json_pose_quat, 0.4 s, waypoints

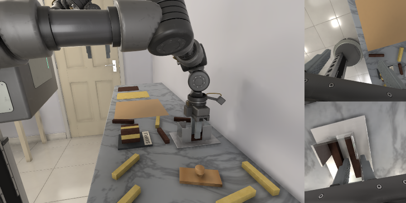R 631 -134 35, 0 0 -100, -17 -99 0, 25. L 324 343 323, 0 0 -100, 76 -64 0, 110. Base. Camera 295 -629 352, 30 90 -30, 95 -33 -3
{"right": {"position": [0.631, -0.134, 0.035], "rotation": [0.002, -0.997, 0.083, 0.001], "gripper": 0.025}, "left": {"position": [0.324, 0.343, 0.323], "rotation": [0.001, -0.907, -0.421, 0.001], "gripper": 0.110}, "base": [0.000, 0.000, 0.000]}

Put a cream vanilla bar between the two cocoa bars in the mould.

{"right": {"position": [0.620, -0.185, 0.086], "rotation": [0.001, -0.997, 0.083, 0.002], "gripper": 0.032}, "left": {"position": [0.323, 0.342, 0.323]}}
